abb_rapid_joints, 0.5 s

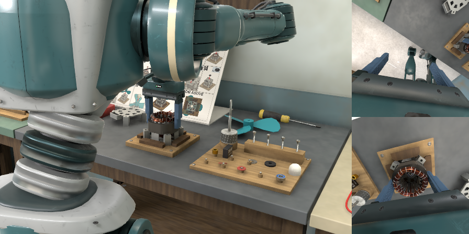R joints 89 34 -105 112 -97 76 99, 391 -107 66, 0 -1 -100, 33 94 -1, 81. L joints 107 58 -87 132 -72 97 -105, 320 200 244, 0 0 -100, 0 -100 0, 110. Torso joints 384. Base. Camera -644 -339 435, 93 18 -32, 19 -98 1
T_ROB_R: MoveAbsJ [89.1,34.2,-105.2,112.4,-96.8,76.2,98.6], vmax, fine, tool0;
T_ROB_R: g_MoveTo 81.0;
T_ROB_L: MoveAbsJ [106.7,58.2,-87.4,131.6,-72.2,96.6,-105.3], vmax, fine, tool0;
T_ROB_L: g_MoveTo 110.0;
Set_torso [384.2];
Set_base [0.0,0.0,0.0];

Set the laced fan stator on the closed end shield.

T_ROB_R: MoveAbsJ [88.5,34.0,-105.4,112.0,-97.3,75.8,98.4], vmax, fine, tool0;
T_ROB_R: g_MoveTo 76.3;
T_ROB_L: MoveAbsJ [106.6,58.2,-87.4,131.5,-72.2,96.5,-105.5], vmax, fine, tool0;
